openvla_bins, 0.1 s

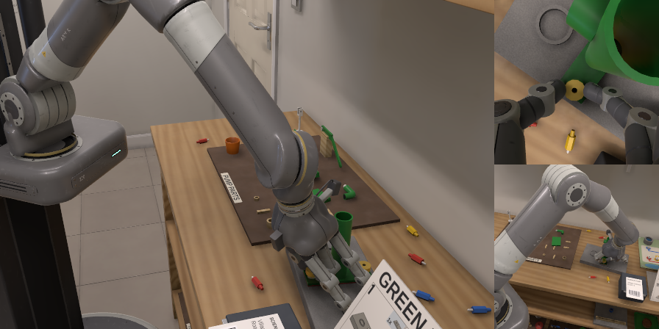R 122 193 967, 23 72 65, 65 38 -66, 19, tips 0 -25 175, 30 112 168, 0 18 177, -30 116 164. Camera 675, 0 -89 -46

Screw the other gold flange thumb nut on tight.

127 128 128 128 153 142 33 128 125 128 128 130 127 128 131 128 128 129 127
